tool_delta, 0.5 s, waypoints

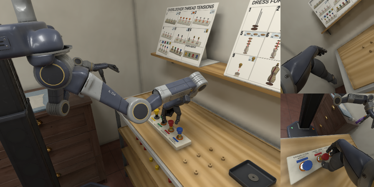R 109 501 764, 0 100 0, -92 0 38, 22, tips 15 21 124, 15 73 125, 6 43 74, -10 41 66, -22 39 59. L -231 388 1187, 45 87 21, -78 50 -37, 96, tips 15 12 123, 21 -106 124, 4 -106 125, -13 -107 122, -28 -104 102. Base. Camera 589, -3 41 91, 100 8 0

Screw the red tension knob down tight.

R500500499500500504491t500507500i500491500m500500500l501500500 L500500500 B500500500
